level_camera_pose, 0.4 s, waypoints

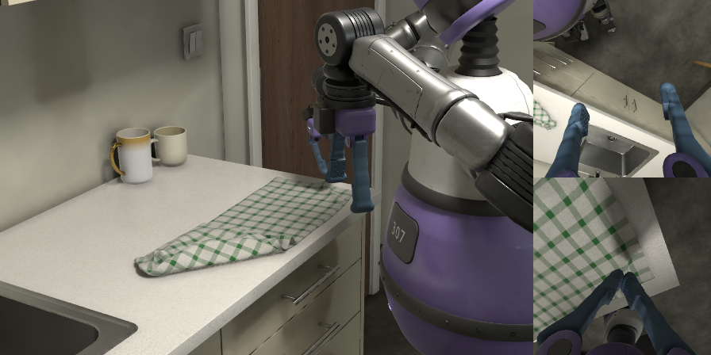R 126 700 1923, 0 100 0, 96 0 27, 0. L 101 435 1116, 0 100 0, 23 0 -97, 100. Camera 763, -1 35 94, 100 2 0
R532675731500600500596500527000 L525609529500600500523500403100

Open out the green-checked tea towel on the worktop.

R532675731500600500596500527042
